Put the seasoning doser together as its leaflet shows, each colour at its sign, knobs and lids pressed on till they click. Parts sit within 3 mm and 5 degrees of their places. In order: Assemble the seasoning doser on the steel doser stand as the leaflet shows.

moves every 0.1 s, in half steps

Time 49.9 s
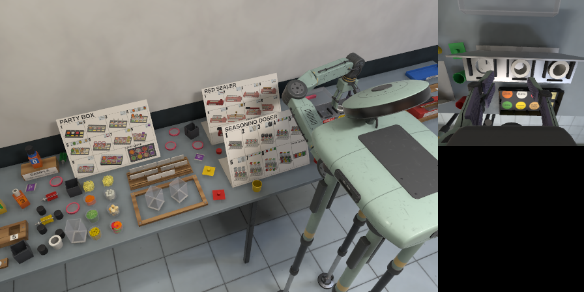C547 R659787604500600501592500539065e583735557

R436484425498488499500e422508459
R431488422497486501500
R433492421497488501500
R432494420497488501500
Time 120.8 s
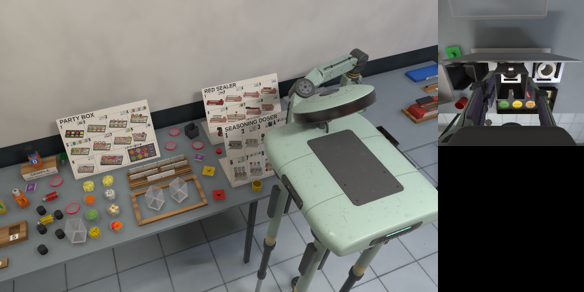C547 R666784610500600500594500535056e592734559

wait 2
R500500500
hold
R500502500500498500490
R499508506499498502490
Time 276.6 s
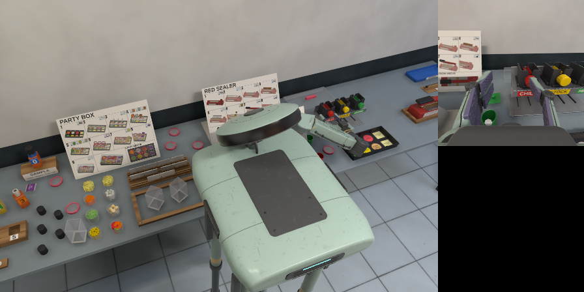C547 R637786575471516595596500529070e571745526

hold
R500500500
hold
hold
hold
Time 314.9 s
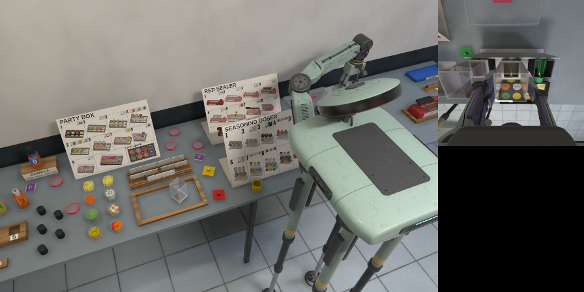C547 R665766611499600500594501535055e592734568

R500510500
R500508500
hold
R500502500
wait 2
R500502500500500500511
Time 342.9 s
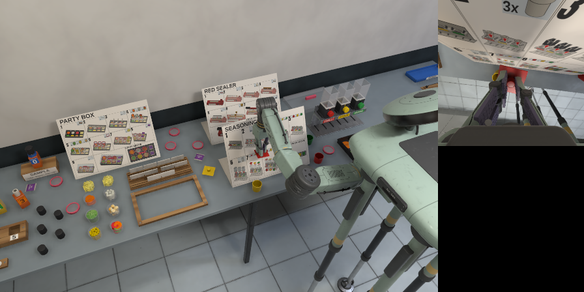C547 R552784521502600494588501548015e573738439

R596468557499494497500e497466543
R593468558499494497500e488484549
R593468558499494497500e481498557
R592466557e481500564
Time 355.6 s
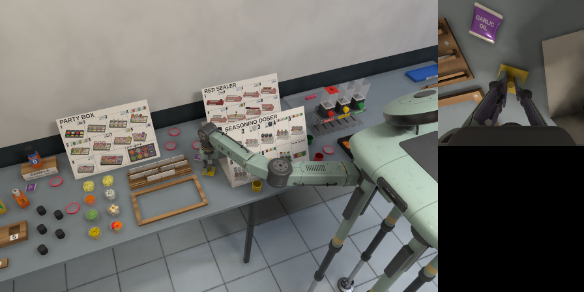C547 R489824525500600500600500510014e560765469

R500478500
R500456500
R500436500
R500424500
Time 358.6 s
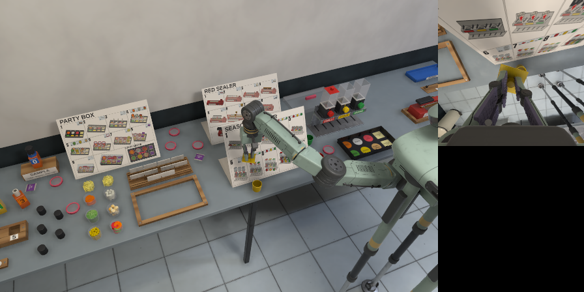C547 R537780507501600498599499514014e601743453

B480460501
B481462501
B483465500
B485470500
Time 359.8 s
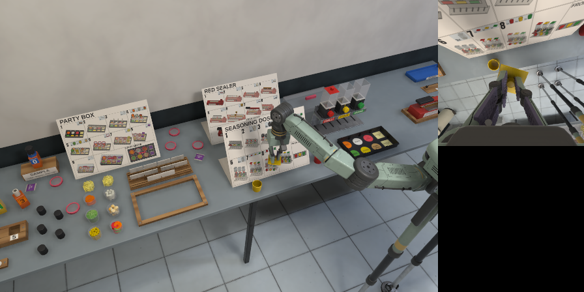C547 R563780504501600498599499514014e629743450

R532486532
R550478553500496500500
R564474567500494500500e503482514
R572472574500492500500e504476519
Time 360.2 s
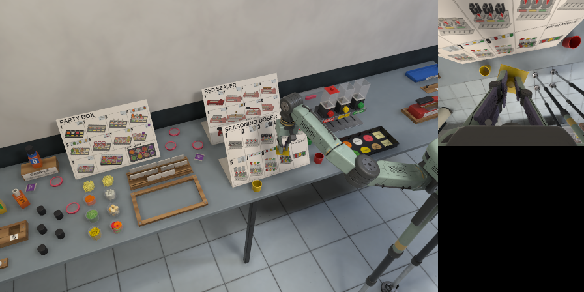C547 R574775516500600498598500518014e629740451

R572472574500492500500e503478525
R572470576501494498500e503480533
R572468574501494498500e504478535
R573468575501494498500e505480536
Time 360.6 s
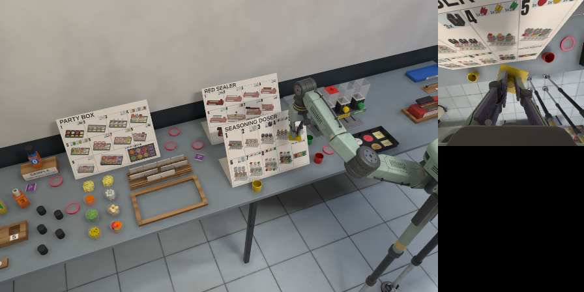C547 R589769532501600498597500523014e630736457

R573468572500496500500e507478542
R573468575500496500500e508478548
R573466575503494499500e510478549
R573464572503494499500e510478551
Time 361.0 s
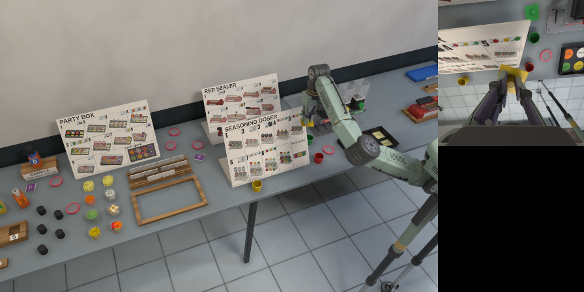C547 R604762549500600499596500526014e632731467

R571466571503496499500e514478553
R571466571503496499500e516476557
R574468573503494499500e518478561
R573470572502492501500e522480563
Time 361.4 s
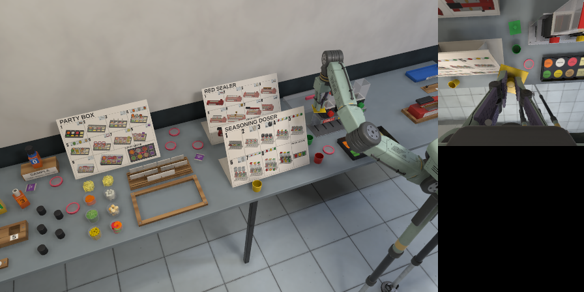C547 R620754564500600500595500530014e635726479

R573472575502492501500e527480566
R573476575502490501500e529482566
R574478573503488499500e531484567
R578482575501486498500e538486571
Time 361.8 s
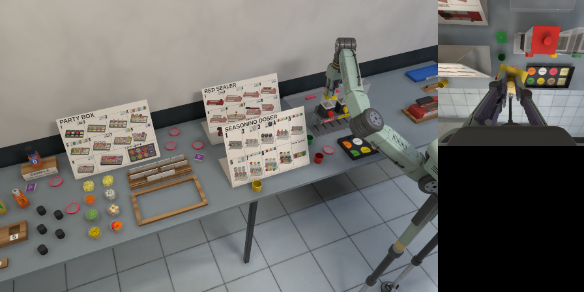C547 R635749580500600501593500538014e641722494

R576486574500484500500
R575490576502482501500
R575494576502480501500
R578500575500480500500e555498575
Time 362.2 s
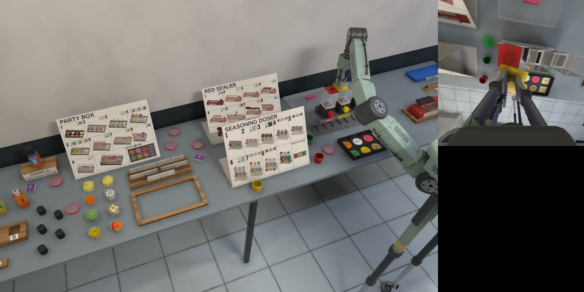C547 R651748597500600500586500550014e650721511

R578506575500480500500e558502572
R569516567502482501500e548510559
R555528556503484499500e534514547
R532532535
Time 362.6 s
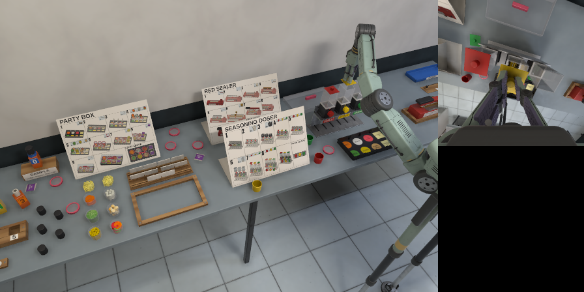C547 R664752610500600500580500561014e660722525

R516528515500496500500
R505516503
R502506501
R500500500503500499500
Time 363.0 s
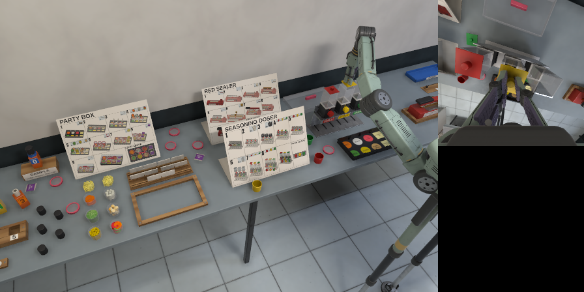C547 R665755611500600500579500561014e660724526

hold
hold
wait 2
R498512499500500500493
R497522498499500502493
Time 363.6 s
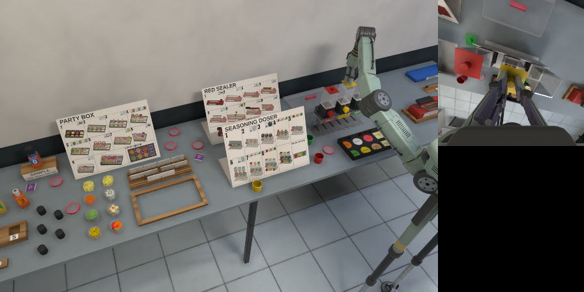C547 R665755611500600501579500561014e659724525

R496522500499500502493
R500516500
R500510500
R500508500
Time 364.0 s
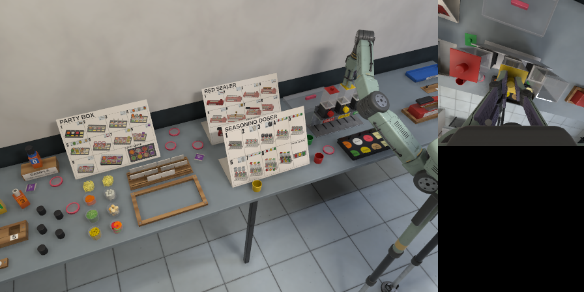C547 R665759611499600501579500561014e658725525

hold
R500506500
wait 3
R499512502
R500520500
R500526500
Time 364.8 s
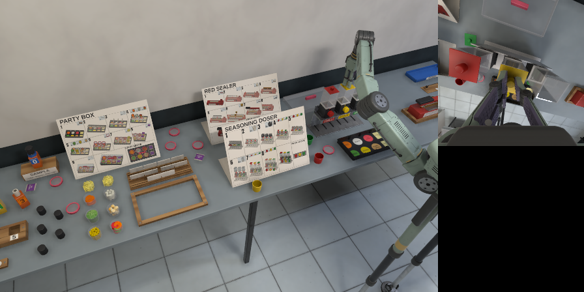C547 R665759611499600501579500561014e657726525

R499532502
hold
hold
R497522501
R497516501
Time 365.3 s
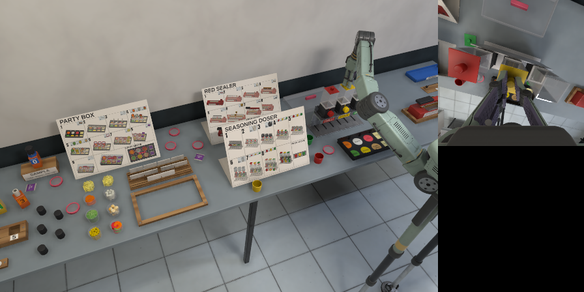C547 R665760611499600502579500561014e657726525

R499510502
R499506502e504496500
hold
hold
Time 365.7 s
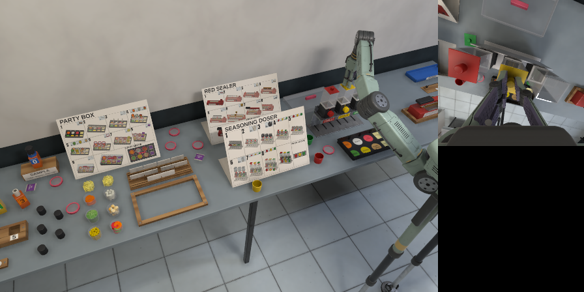C547 R665760611499600501579500561014e658725525

hold
R498502499
R498498499498500499514
hold
hold
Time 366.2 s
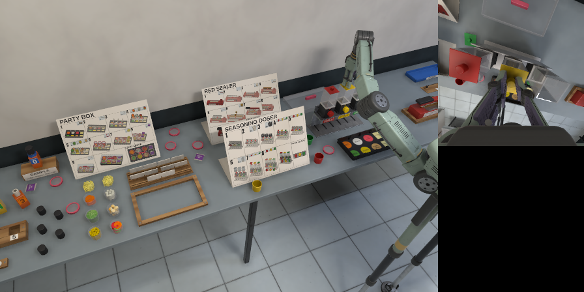C547 R665759611500600500579500561020e658725525

R502500501
hold
hold
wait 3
R502500501
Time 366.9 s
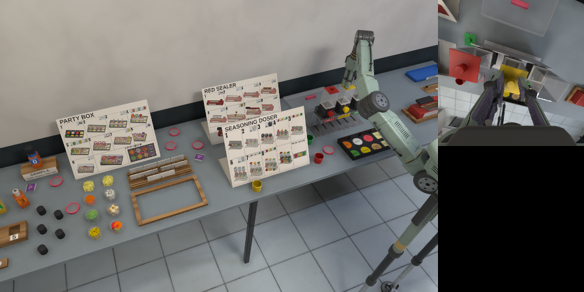C547 R665759611500600500579500561028e658725525

hold
hold
hold
R500480500
R499462497500500500530
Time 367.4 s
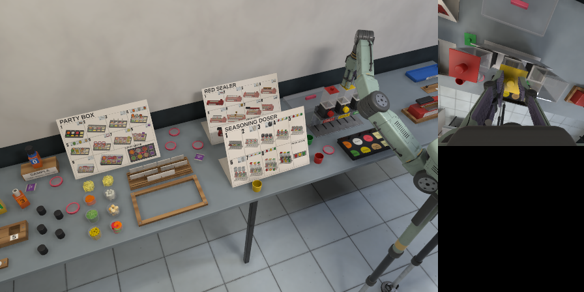C547 R665758611500600500579500561028e659725526

R493450489500502500500
R483454475
R464474451497504498500
R449494427495508497500e451486436
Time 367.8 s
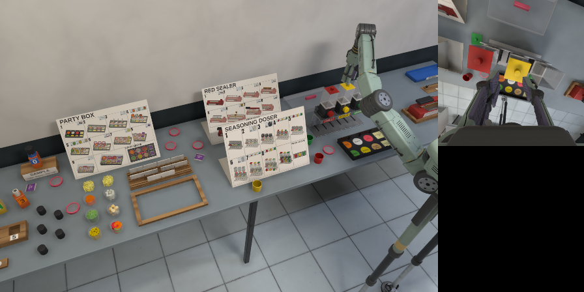C547 R662749606500600499580500560050e658722522

R439512417495510497500e438492418
R440520415495510497500e440500419
R438532418495508497500e442510423
R434540425495506497500e448516425
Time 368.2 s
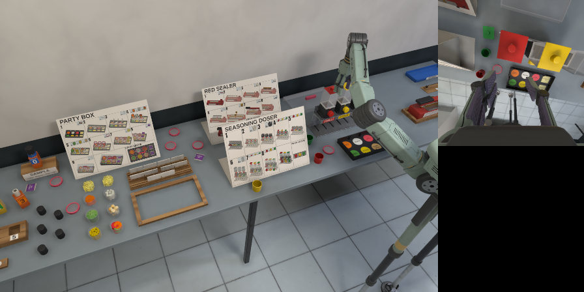C547 R649753588502600497584500554058e646721505

R428552438498504499500e453522432
R425560457502502501500e460528444
R425572481505498503500e465534461
R429578505507494504500e471540482
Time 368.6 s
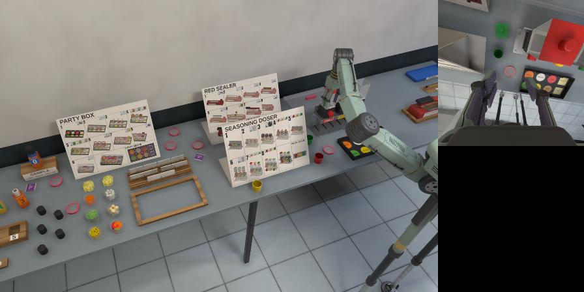C547 R634766578501600498585500553058e637727492

R436578526505494503500e480542509
R441580541503496502500e489544529
R445580553502496501500e497546546
R450578561e505546555
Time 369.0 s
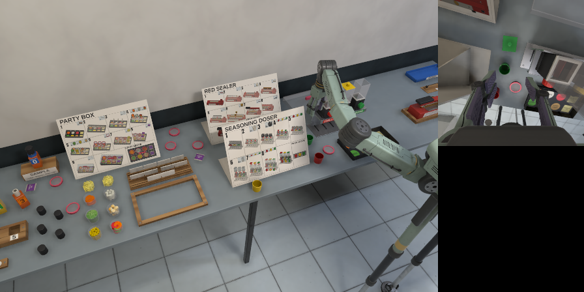C547 R621782585500600500583499556058e634737497

R455580559501498503500
R464582553501498503500
R473584542500498500500
R481580530500498500500
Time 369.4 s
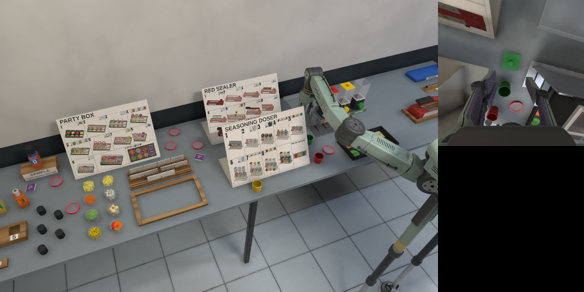C547 R613800596501600500582500558058e636748509

R490560515
R496538507e498514499
R501516503
R500504500
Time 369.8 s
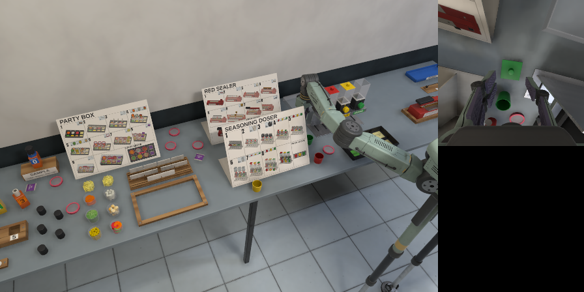C547 R611809598500600500581500558058e636752511

hold
hold
hold
Re503488499
Re509468501
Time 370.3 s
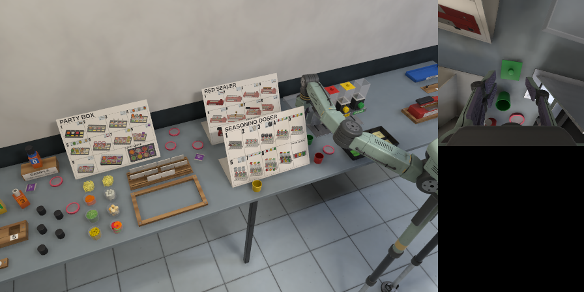C547 R611809598500600500581500558058e636751511

Re514456504
Re517454506
Re519456507
R500500500e521458508
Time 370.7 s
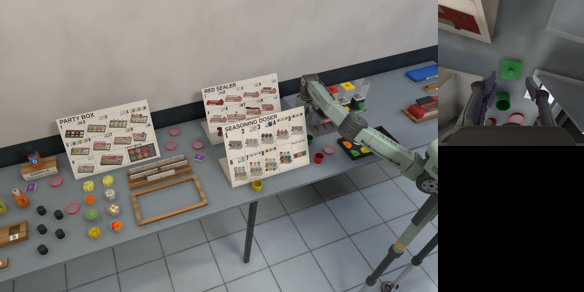C547 R611809598500600500581500558058e639742512

Re522460509
Re526462512
Re528464513
Re525470513
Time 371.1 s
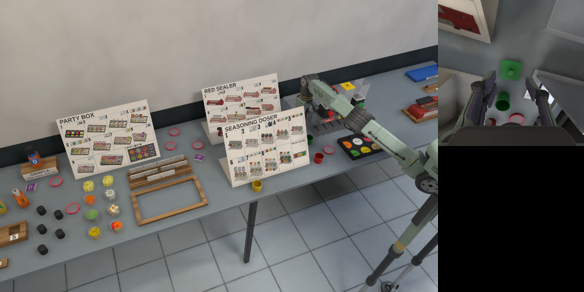C547 R611809598500600500581500558058e644734515

R500498500
hold
hold
R500514500500500500474
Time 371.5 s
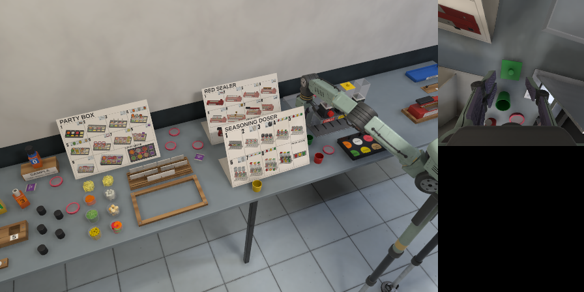C547 R611809598500600500581500558058e646732516

R498530499e486522496
R498544499e479532492
R499548497e479534492
R500546500e483534494
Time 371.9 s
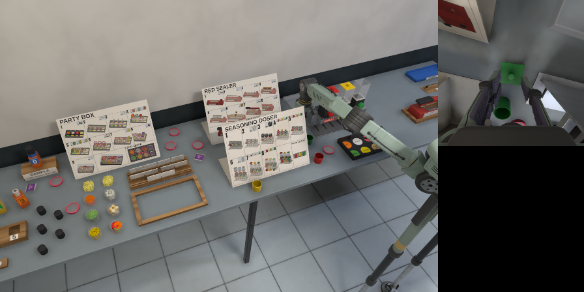C547 R611817598500600500581500558035e642738515

R500540500e483534494
R500530500e486528496
R500522500e490522494
hold
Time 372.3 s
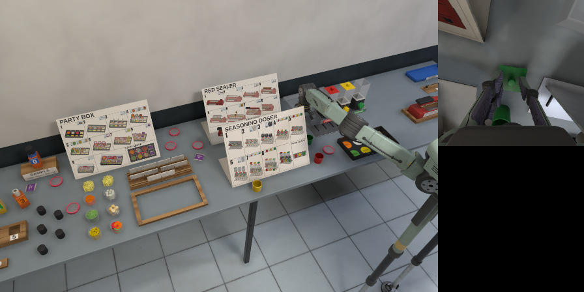C547 R611824598500600500581500558032e639744514

R500504500
hold
R500500500500500500480
hold
hold
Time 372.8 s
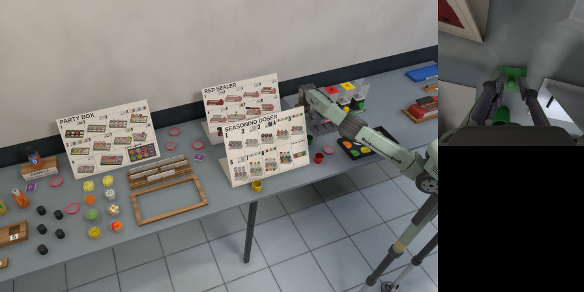C547 R611824598500600500581500558027e639744514

hold
hold
hold
R500490500
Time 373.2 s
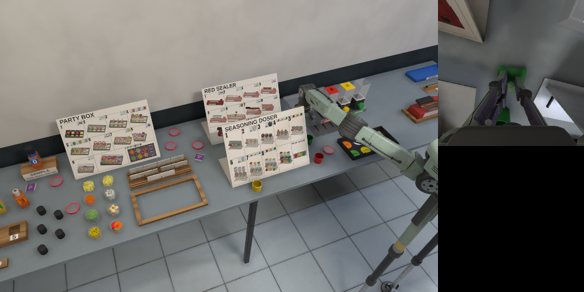C547 R611824598500600500581500558014e639744514

R500472500e497498493
R500450500e498492489
R498438499
R501422498502506501500
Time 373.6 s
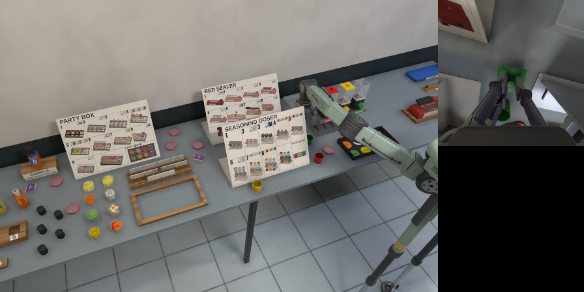C547 R611815598500600500581500558014e639742512

R506412499502518501500e503474488
R508402498503528502500e498480485
R508404498503532502500e497486486
R507406497503536502500e499488490
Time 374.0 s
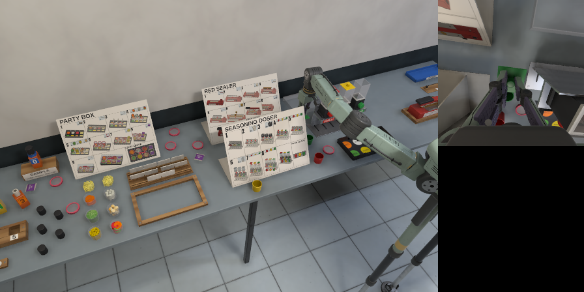C547 R612795597499600503590500543014e639737509

R508410498503536502500e504484493
R509416496504536500500e509478494
R509416496504536500500e512472496
R509420496504536500500e514472500
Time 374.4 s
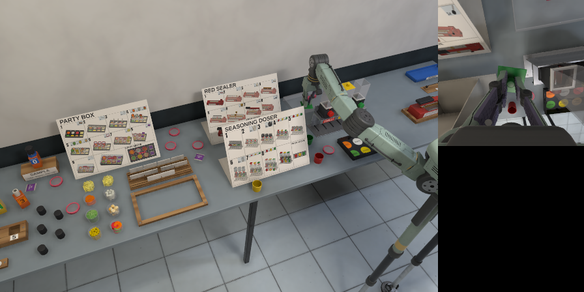C547 R614777597499600507598500518014e641733508

R510418499504536500500e517472503
R508420498504536500500e517476506
R508422498504536500500e521476511
R510428499506534499500
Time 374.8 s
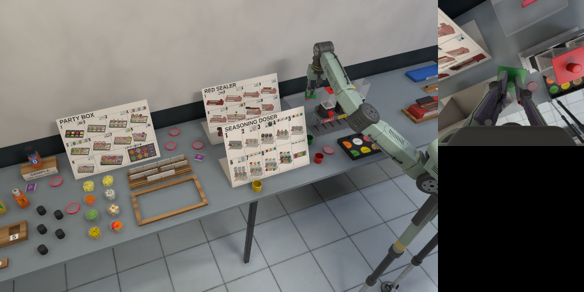C547 R616760596501599511600500491014e644727509

R508432498506532499500
R507448497503526499500
R506466499500518500500
R503480499500510500500
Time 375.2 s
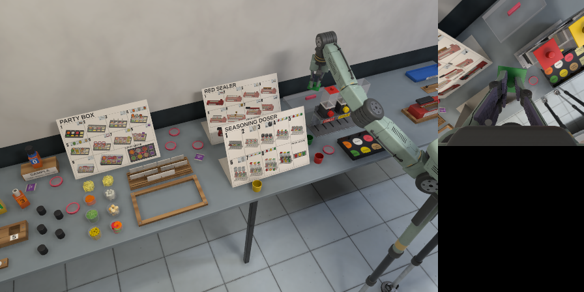C547 R618748596504599513596500472014e648724512

hold
hold
hold
hold
B500498500
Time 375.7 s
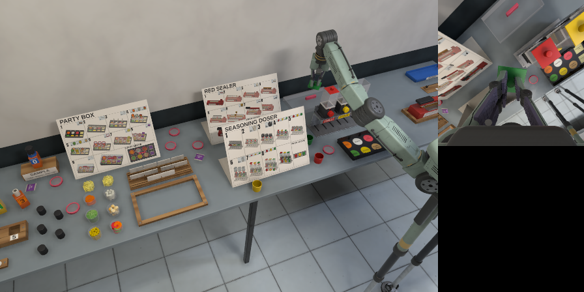C547 R618747596504599513596500470014e649724513

B500495500
R502500501 B500490500
B499484500
B499479500
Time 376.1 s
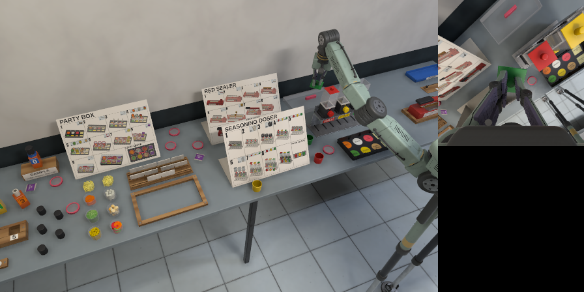C547 R621747597504599513596500471014e652724514

B499474500
B499470500
B499466500
B499464500
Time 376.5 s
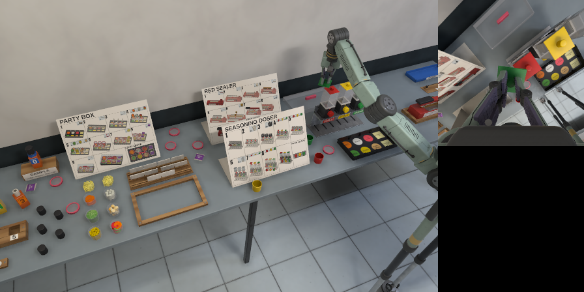C547 R633747601504599513596500470014e664724518

B499461500
B498458500
B498456500
B498456501
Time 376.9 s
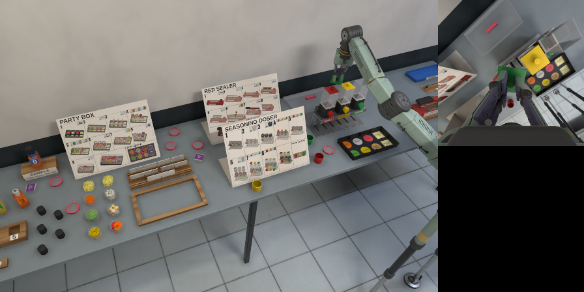C547 R650747607504599513596500470014e681724524

B499457501
B499459500
B499459500
B498461500
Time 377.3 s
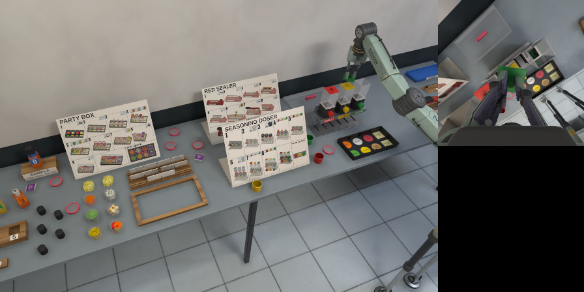C547 R666747613504599513596500471014e698724530

B498464500
B499468500
B500472500
B499475500
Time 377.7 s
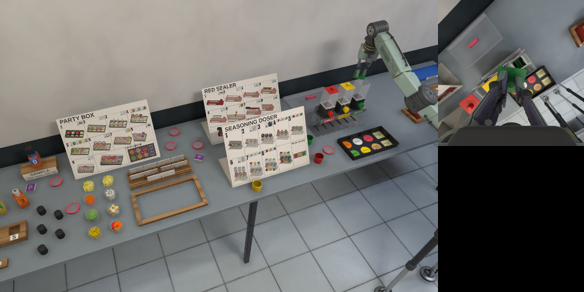C547 R680747617504599513596500471014e711724534

B499480500
B499485500
B500491500
hold
